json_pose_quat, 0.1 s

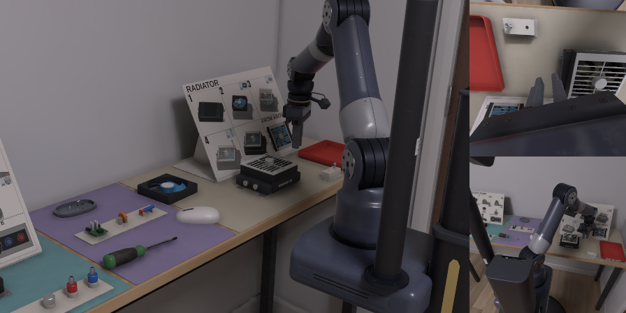R 442 -319 103, -1 0 -100, -28 96 0, 18. Base. Camera -453 1210 692, 56 -76 -34, -80 -60 3
{"arm": {"position": [0.442, -0.319, 0.103], "rotation": [0.004, 0.141, -0.990, 0.000], "gripper": 0.018}, "base": [0.000, 0.000, 0.000]}

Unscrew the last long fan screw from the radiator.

{"arm": {"position": [0.477, -0.289, 0.102], "rotation": [0.001, 0.019, -1.000, -0.001], "gripper": 0.019}}
